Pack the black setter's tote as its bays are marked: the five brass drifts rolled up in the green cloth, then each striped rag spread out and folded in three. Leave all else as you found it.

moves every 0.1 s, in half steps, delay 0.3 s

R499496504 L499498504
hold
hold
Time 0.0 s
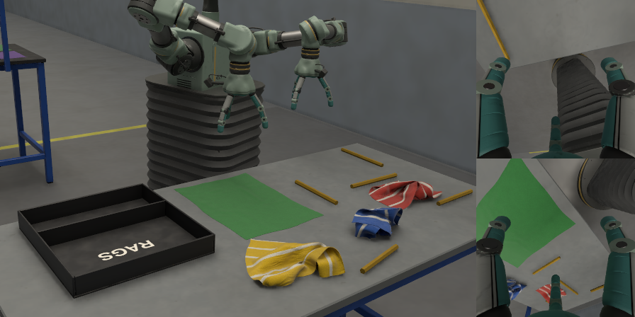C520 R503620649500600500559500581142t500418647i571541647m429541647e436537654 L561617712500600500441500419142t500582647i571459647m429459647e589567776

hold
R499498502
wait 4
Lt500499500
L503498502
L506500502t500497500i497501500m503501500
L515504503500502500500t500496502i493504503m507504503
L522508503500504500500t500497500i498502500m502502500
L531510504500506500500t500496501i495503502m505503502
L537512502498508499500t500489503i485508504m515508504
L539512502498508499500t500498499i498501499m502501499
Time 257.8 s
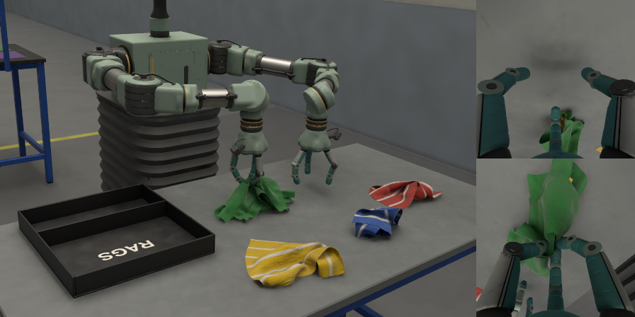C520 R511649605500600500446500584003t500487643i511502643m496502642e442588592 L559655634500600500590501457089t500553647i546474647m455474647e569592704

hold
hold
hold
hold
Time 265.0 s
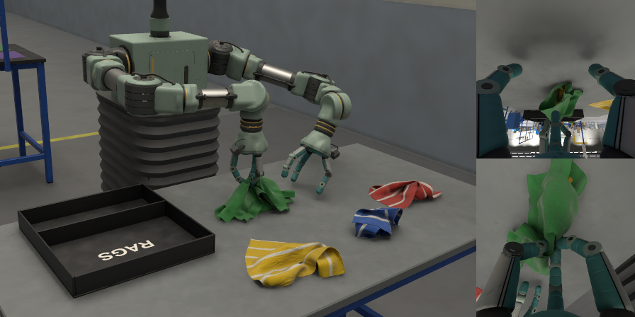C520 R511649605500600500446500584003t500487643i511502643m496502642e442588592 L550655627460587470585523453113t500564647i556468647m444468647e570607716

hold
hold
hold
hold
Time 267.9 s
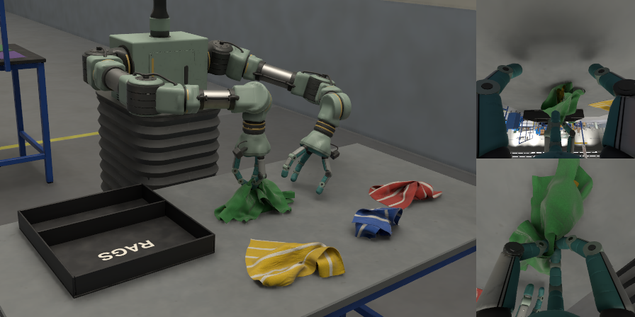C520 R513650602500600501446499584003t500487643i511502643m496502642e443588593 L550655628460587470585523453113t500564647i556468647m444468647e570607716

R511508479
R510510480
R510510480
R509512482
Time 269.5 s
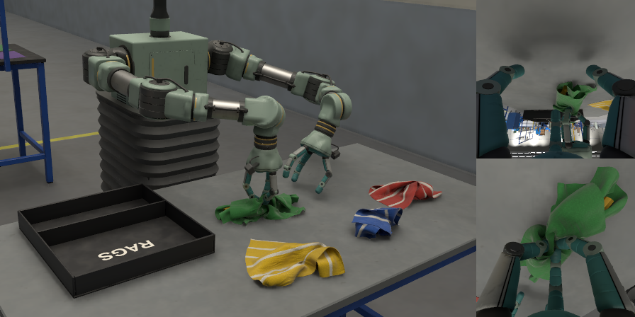C520 R521656592500600500446500584003t500488643i511503643m496502642e450591598 L550655627460587470585523453104t500560647i552470647m448470647e570607716

Rt500491503i507508503m485508504 Lt500500499i502499499m497499499
Rt500489503i511508503m483510504 L500494500
Rt500495501i506504501m492505502 L500494500t500499500i501500500m499499500
Rt500494500i506503500m494504500 L501494498m501500500
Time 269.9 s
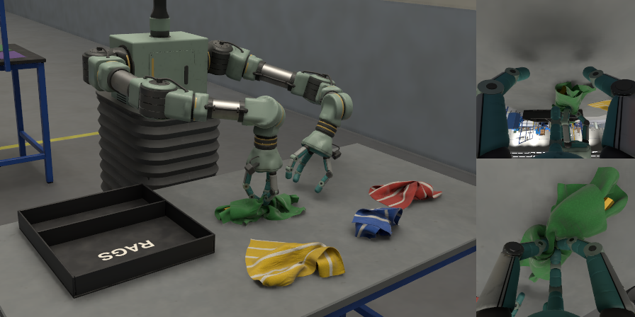C520 R521656592500600500446500584017t500482646i514508646m487507645e450591598 L551655627460587470585523453095t500557646i548472647m452473647e570607715

Rt500497500m498501500 L501496498i499501500
R497498501t500494500i505503500m496502500 Lt500496500i494503500m506503500
Rt500496500 L500496500t500497500i497501500m503501500
Rt500495500i505503500m495503500 L500496500t500495500i493504500m507504500
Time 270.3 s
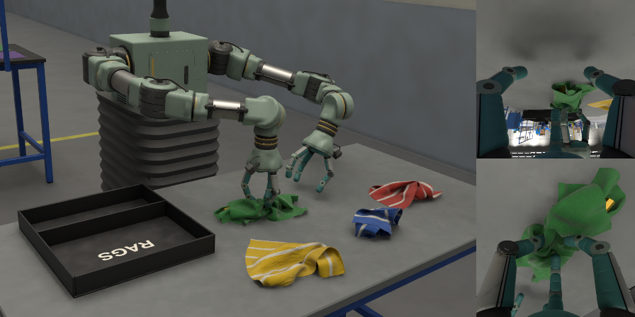C520 R521656592500600500446500584035t500474647i522512646m478513647e450591598 L551655627460587470585523453096t500556646i549472646m451472646e570607715

R496496499500498500500m497502500 L501494498t500499500i498501500m502501500
R489488491500492500500t500496500i504502500m496502500 L502492494501504496500t500498500i495503500m505503500
R481476481500486500500t500497500i503502500m497502500 L503486492504508491500t500491500i487507499m513508499
R474466471500480500500t500497500 L505482489504512486500t500499500i498501500m502501500
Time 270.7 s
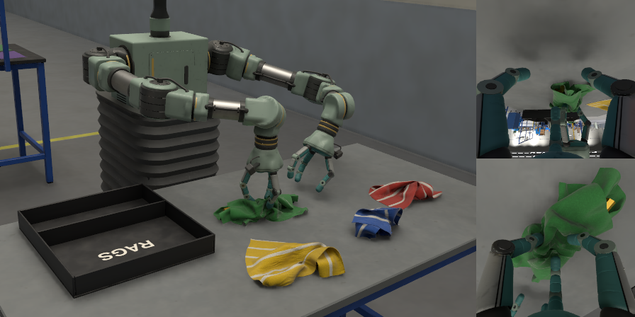C520 R521656592500600500446500584044t500469647i526515647m474515647e450591598 L552655627460587470585523453086t500552646i544475646m456474646e570606715

R469460468500476500500t500497500i503501500m497502500 L504480486506512483500t500491499i491505499m509506499
R466458464500472500500t500498500i502501500m498501500 L505478484505514482500t500498500i503499500m497498500
R467456462500472500500t500498500i502501500m498501500 L505478484505514482500t500496500i500501500m500500501
R466458464500470500500 L507478485505516482500t500498500i498501500m502501500
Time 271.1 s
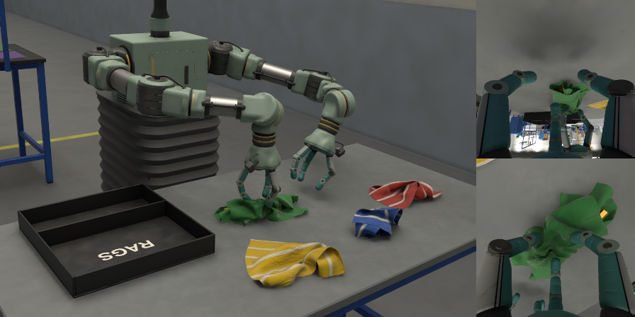C520 R519653589500600500439500579052t500466647i529517647m471517647e448589597 L553653625463589474584520450072t500548646i537479646m463479646e570604712

R467456462500472500500t500498500i502501500m498501500 L509478487506514480500t500494500i490505499m510506499
R468458465500472500500 L507478485506514480500t500499500i498501500m502501500
R470460466500474500500 L506480487506514483500t500491499i491505498m509505498
R474468471500478500500 L502484489504512486500t500498501i503499501m497499501
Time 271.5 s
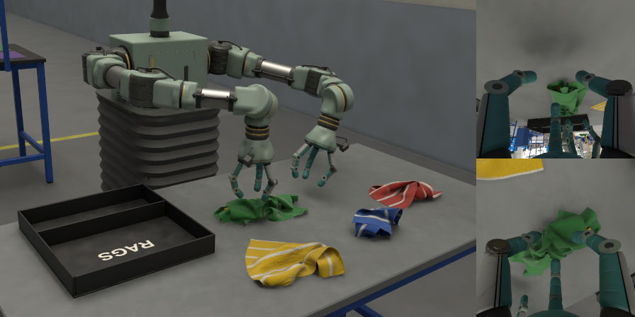C520 R513645582500600500426500567057t500463647i532518647m468518647e443583593 L555650623471594480581512443063t500542646i533481646m467481646e569598705

R480476480500484500500 L502486494504508491500
R488484490
hold
L497496501m499499500
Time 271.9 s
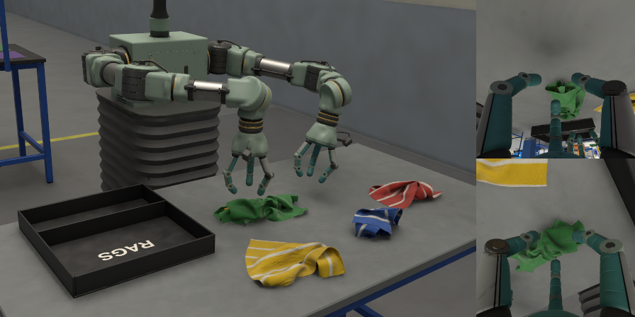C520 R510640577500600500418500558059t500462647i533519647m467519647e440579592 L556648621478596484578508438055t500537646i530483646m470483646e568594702

hold
Lt500500499
hold
hold
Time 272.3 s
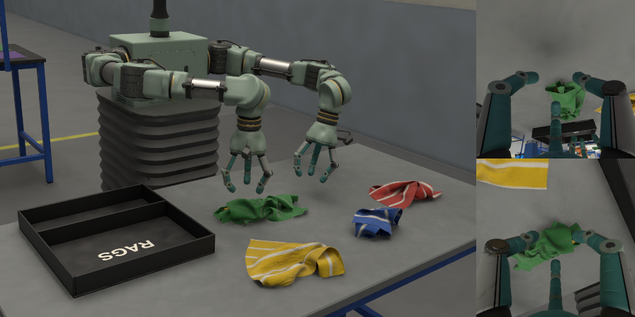C520 R509639576500600500417500556059t500462647i533519647m467519647e439578591 L557647620479597485577507437060t500538647i533481647m467481647e568593700

hold
hold
hold
hold
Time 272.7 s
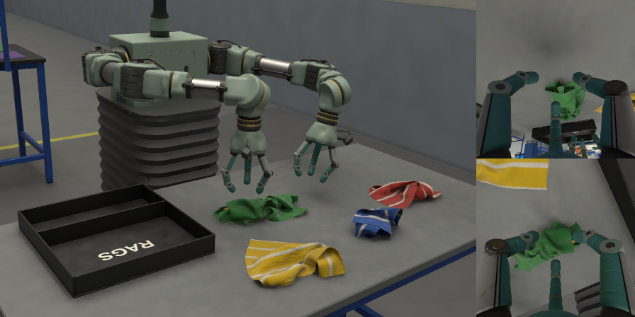C520 R509639576500600500417500556059t500462647i533519647m467519647e439578591 L557647620479597485577507437061t500538646i533481647m466481647e568593700

hold
hold
hold
hold
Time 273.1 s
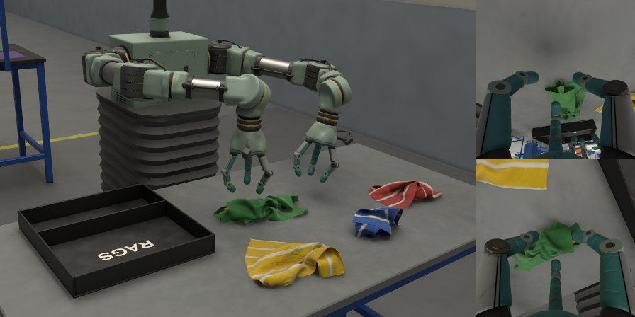C520 R509639576500600500417500556059t500462647i533519647m467519647e439578591 L557647620479597485577507437061t500538646i533481647m466481647e568593700

hold
hold
hold
hold
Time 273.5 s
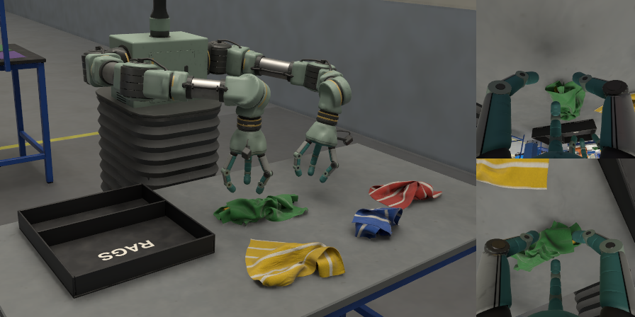C520 R509639576500600500417500556059t500462647i533519647m467519647e439578591 L557647620479597485577507437061t500538646i533481647m466481647e568593700

hold
hold
hold
hold
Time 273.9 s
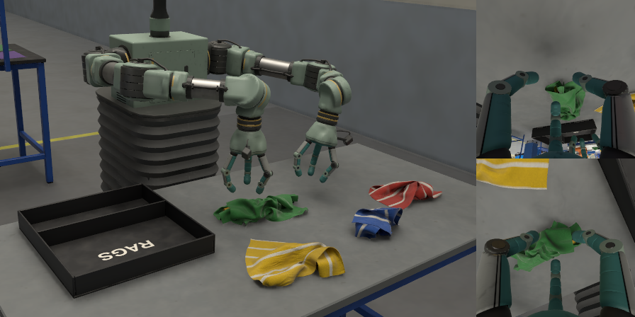C520 R509639576500600500417500556059t500462647i533519647m467519647e439578591 L557647620479597485577507437061t500538646i533481647m466481647e568593700

hold
hold
hold
hold
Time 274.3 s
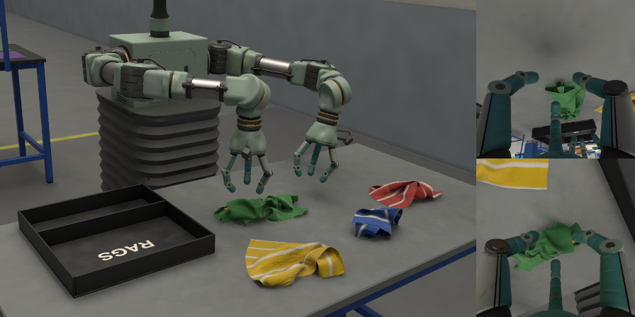C520 R509639576500600500417500556059t500462647i533519647m467519647e439578591 L557647620479597485577507437061t500538646i533481647m466481647e568593700

hold
hold
hold
hold
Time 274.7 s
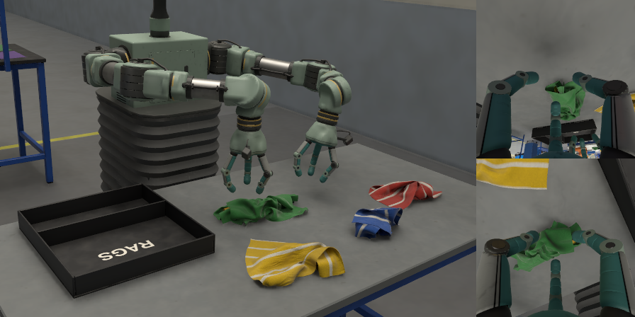C520 R509639576500600500417500556059t500462647i533519647m467519647e439578591 L557647620479597485577507437061t500538646i533481647m466481647e568593700

hold
hold
hold
hold
hold
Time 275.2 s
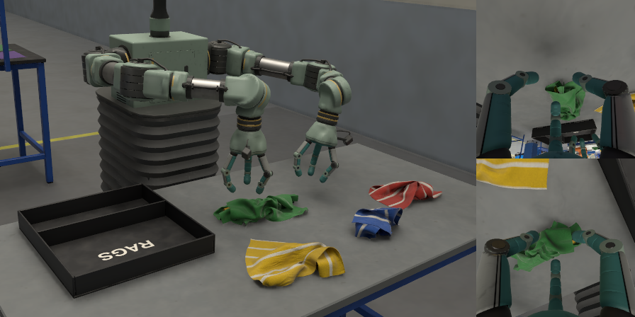C520 R509639576500600500417500556059t500462647i533519647m467519647e439578591 L557647620479597485577507437061t500538646i533481647m466481647e568593700

hold
hold
hold
hold
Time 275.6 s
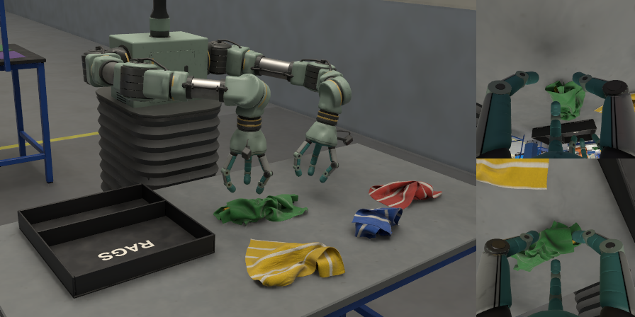C520 R509639576500600500417500556059t500462647i533519647m467519647e439578591 L557647620479597485577507437061t500538646i533481647m466481647e568593700

hold
hold
hold
hold
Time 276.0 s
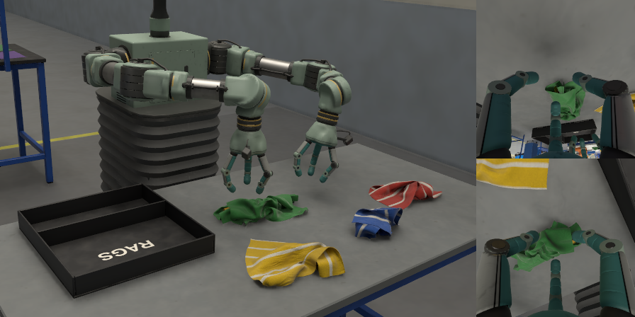C520 R509639576500600500417500556059t500462647i533519647m467519647e439578591 L557647620479597485577507437061t500538646i533481647m466481647e568593700

R497500501 L494498494499502497500i499500500m501501500
R496504499500504500500t500501500i499500500m501499500 L492498487501504496500m501500500
R496510499500508500500t500505499i494497499m506497499 L484500473504508491500t500497500i495503499m505503499
R497516498500512500500t500503500i497498500m503499500 L477504459508512488500i497501500m503501500
R497520498500516500500t500505499i494496498m507496498 L470506447510514485500t500496500i495503499m506503499
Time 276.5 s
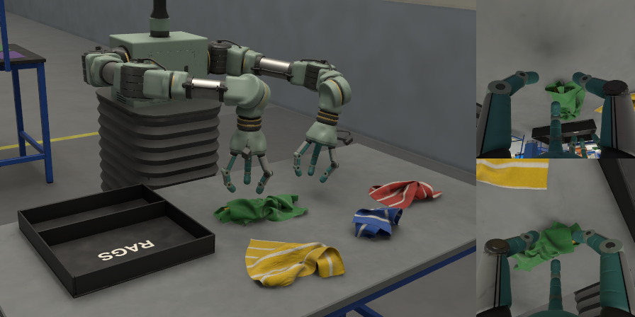C520 R509639576500600500417500556059t500462647i533519647m467519647e439578591 L556647620479597485577506437060t500538646i533481647m467481647e567593699

R497524498500518500500t500502500i499499500m501499500 L468506439509516482500t500491498i488507497m512507497
R498524499500518500500t500503499i496498499m505497499 L468504439509516482500t500499500i498501500m502502500
R498522499498518499500t500502501i499500501m500500501 L467504440509516482500t500494499i493504498m506504498
R498522499498516499500t500504499i495498499m505497499 L469504444508516484500t500501502i504498502m496497502
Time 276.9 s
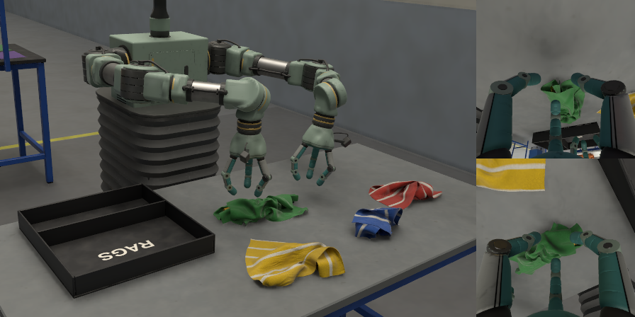C520 R509642575500600500421500561049t500467646i528516646m473516646e440580591 L553648613485598490573504432051t500535646i529483646m471483646e562590688

R497522501498516499500t500501501i499500501m500500501 L472506448508516484500t500500501m497498501
R497522501500514500500t500503499i497498499m504498499 L475512455507514485500
R497524501500514500500t500506499i493495498m508495498 L476514460506512487500
R497528501500510500500t500500501i501500500m499501500 L481520471504510491500
